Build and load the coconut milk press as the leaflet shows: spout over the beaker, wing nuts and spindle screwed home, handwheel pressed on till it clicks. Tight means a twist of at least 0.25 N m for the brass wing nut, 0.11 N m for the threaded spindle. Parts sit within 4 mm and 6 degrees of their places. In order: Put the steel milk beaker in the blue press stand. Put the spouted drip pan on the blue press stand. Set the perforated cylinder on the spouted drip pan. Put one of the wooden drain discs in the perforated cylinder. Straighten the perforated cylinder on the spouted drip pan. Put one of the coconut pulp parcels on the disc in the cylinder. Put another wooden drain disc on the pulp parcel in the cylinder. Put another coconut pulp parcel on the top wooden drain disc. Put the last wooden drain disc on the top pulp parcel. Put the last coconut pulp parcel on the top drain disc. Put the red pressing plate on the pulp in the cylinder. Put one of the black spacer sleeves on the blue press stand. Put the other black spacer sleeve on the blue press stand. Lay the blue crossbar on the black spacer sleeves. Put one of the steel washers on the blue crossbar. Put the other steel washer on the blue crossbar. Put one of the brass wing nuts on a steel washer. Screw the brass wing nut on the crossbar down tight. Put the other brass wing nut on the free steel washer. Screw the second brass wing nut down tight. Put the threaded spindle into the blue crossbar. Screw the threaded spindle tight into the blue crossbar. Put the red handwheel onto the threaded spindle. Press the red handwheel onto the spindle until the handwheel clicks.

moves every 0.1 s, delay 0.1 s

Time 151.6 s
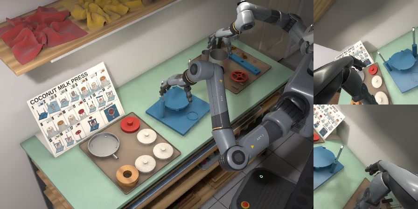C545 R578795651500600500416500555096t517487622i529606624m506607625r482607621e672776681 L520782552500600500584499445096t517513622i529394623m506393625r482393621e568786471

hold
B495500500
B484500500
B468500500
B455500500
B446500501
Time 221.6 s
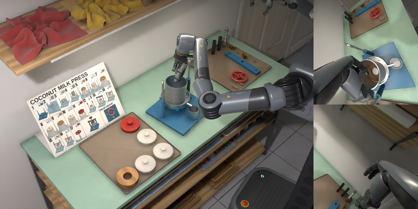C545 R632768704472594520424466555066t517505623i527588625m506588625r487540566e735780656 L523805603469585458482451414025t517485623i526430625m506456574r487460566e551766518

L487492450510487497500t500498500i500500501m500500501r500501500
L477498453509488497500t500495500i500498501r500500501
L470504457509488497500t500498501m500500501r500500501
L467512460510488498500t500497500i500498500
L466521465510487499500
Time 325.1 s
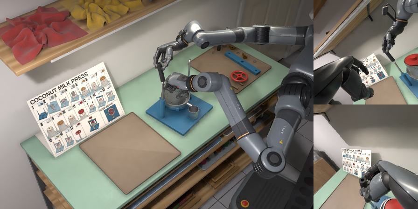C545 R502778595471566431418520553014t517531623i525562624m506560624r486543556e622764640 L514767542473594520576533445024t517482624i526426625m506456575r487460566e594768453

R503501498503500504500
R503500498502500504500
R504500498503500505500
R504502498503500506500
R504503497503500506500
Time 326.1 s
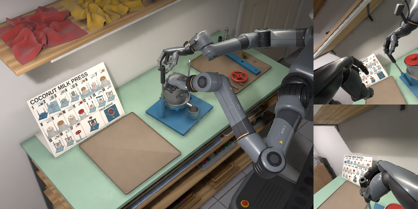C545 R506780592456567440417494555014t517531623i525562624m506560624r486543556e628774644 L514767542473594520576533445024t517482624i526426625m506456575r487460566e594768453

hold
hold
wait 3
R500503500t501517495m500488494e500499501
R500508500e501501501
R500517500e503506500
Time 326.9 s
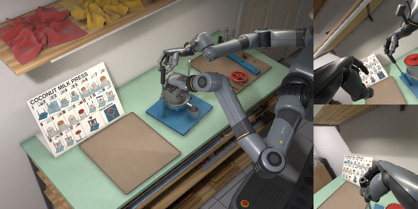C545 R506782592456567440416494555014t517531623i525562624m506560624r486543556e628774644 L514767542473594520576533445024t517482624i526426625m506456575r487460566e594768453

R500525500
R500529500
R500531500
R500531500
R501531500
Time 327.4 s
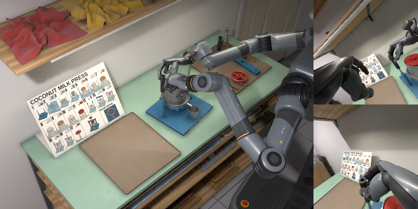C545 R506797592456567440416494555014t517530624i525562624m506560624r486543556e630781642 L514767542473594520576533445024t517482624i526426625m506456575r487460566e594768453

R501527500
R500522500
R500516500e502504498
R501511500
hold
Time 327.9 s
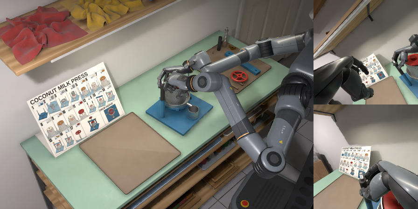C545 R506807592456567440416494555014t517530624i525562624m506560624r486543556e632785640 L514767542473594520576533445024t517482624i526426625m506456575r487460566e594768453

R500502500
hold
hold
Rt501514496i500495499m500491496
Rt500505499i500498500m500497499
Rt500499500i500501500m500501500
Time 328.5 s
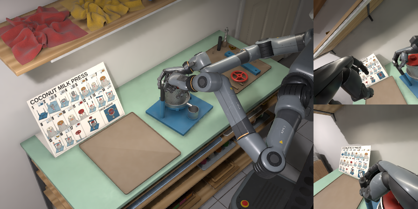C545 R506808592456567440417494555015t517530624i525563624m506560624r486543556e632785640 L514767542473594520576533445024t517482624i526426625m506456575r487460566e594768453

Rt500498500m500501500
Rt500498500i500502500m500502500
Rt500498500i500502500m500503500
Rt500495500i501506500m500507500r500499502
Rt500493500i501507500m500509500r500499505
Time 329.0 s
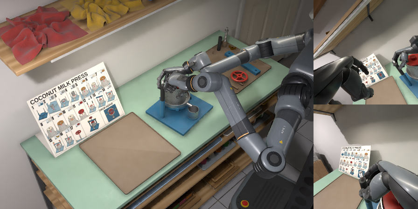C545 R506808592456567440417494555021t517527624i525565624m506563624r486543556e632785640 L514767542473594520576533445024t517482624i526426625m506456575r487460566e594768453

Rt500495500r500498507
Rr500498506
Rr500499505
Rr500500504
hold
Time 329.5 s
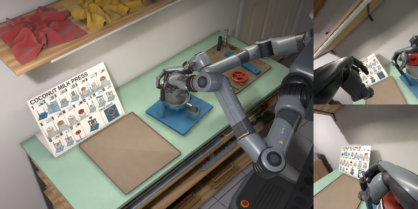C545 R506808592456567440417494555034t517522624i526572624m506571624r487540565e632785640 L514767542473594520576533445024t517482624i526426625m506456575r487460566e594768453

hold
R503495504
R507490508
R511484514
R516481518500501500500t500501500i500501500m500501500
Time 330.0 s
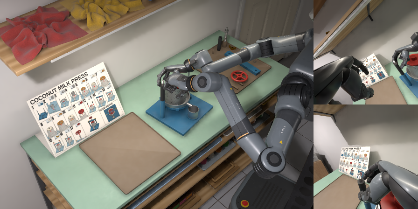C545 R508806594456567440417494555034t517521624i526572624m506571624r487540567e633785642 L514768542473594520576533445024t517482624i526426625m506456575r487460566e594768453

R530484517499506500500i500499500m500500501
R543491512499510500500e531518520
R551496508500513500500m500499500e535522516
R555499506500514499500e537524510
R555501506499515499500e537524506
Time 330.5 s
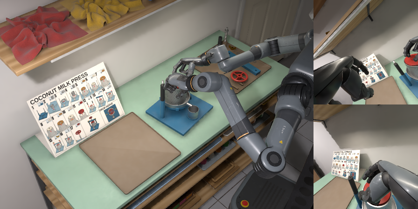C545 R528799602447567448427494568032t517522624i526571624m506571625r487540567e646791652 L514767542473594520576533444024t517482624i526426625m506456575r487460566e594768453

R555501506499515500500e535521503
R554501509499516500500e535519502
R552500515500517500500e534516501
R546501526500517499500e533512502
R539502535499518499500e532508504
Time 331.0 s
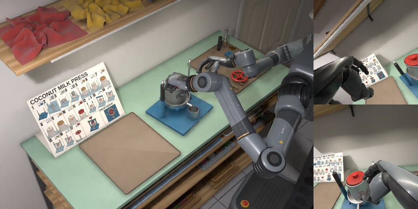C545 R558799610433566467452496588032t517522624i526571624m506571624r487540567e669803654 L514767542473594520576533445024t517482624i526426625m506456575r487460566e594768453

R528501543499517500500e529503506
R519501549499516500500e525500506
R515501551500516500500e522498506
R515500551500516500500e520497506
R516500550500516500500e519497506
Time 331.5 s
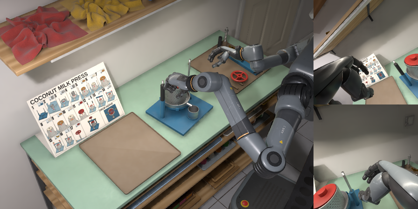C545 R569799636426566487480497598032t517522624i526571624m506571624r487540567e683803657 L514767542473594520576533445024t517482624i526426625m506456575r487460566e594768453

R517501550500516500500e518497505
R518500550500516500500e518496504
R519500550499515500500e518496503
R520501549499515500500e517496503
R521502548500516500500e516497503
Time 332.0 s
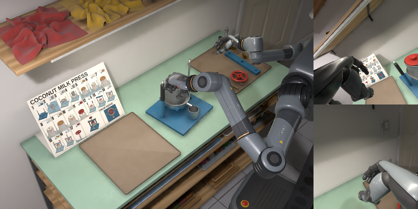C545 R579800664425566507508499600032t517522624i526571624m506571624r487540567e693801660 L514768542473594520576533445024t517482624i526426625m506456575r487460566e594768453

R520505547500516500500e514497501
R519510547500516500500e513498500
R518515547500516501500e510500499
R517520545500516501500e508501498
R516524544500516500500e504502497
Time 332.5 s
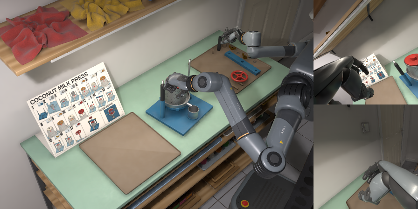C545 R590806690430565528537500593032t517522624i526571624m506571624r487540567e700800660 L514767542473594520576533445024t517482624i526426625m506456575r487460566e594768453

R515527543500516500500e501503497
R514529541500515501500e498504497
R514528541500515501500e495504497
R514528542500516500500e491504498
R513528542500515500500e488503499
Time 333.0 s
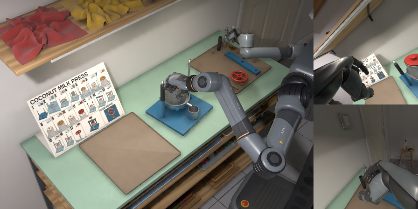C545 R598821713440565547562500579032t517522624i526571624m506571624r487540567e698802658 L514767542473594520576533445024t517482624i526426625m506456575r487460566e594768453

R512529541500514500500e486502499
R509527537500513501500e483502500
R501522528500509501500
R495518519500504500500
R495509509
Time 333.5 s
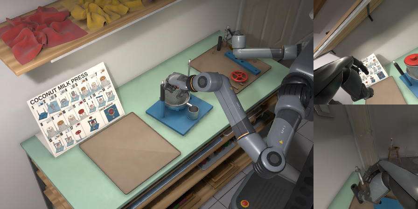C545 R601835731449565557575501566032t517522624i526571624m506571624r487540567e690803658 L514767542473594520576533445024t517482624i526426625m506456575r487460566e594768453

R498503503
R500500500
hold
hold
hold
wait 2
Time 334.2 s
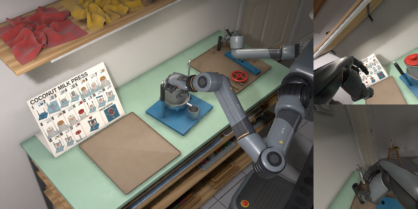C545 R600836732449565557575501566032t517522624i526571624m506571624r487540567e689803658 L514767542473594520576533445024t517482624i526426625m506456575r487460566e594768453

R495506505
R491512511
R489513512
R491511510
R492509508
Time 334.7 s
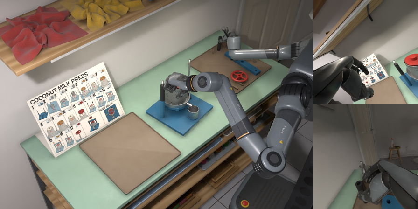C545 R596841736449565557575501566032t517522624i526571624m506571624r487540567e682803658 L514768542473594520576533445024t517482624i526426625m506456575r487460566e594768453

R494508507
R496505504
hold
hold
Rt500503500i500498500m500498500
Rt500505500i500496500m500495500
